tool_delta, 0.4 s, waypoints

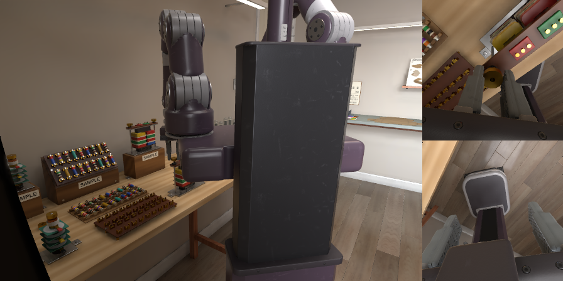R 186 195 1015, 0 100 0, 99 0 16, 94. L -149 334 1005, 0 100 0, 100 0 2, 26. Base. Camera 498, 0 26 97, 100 0 0

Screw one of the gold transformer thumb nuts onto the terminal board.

R500500500 L500501508500500500489
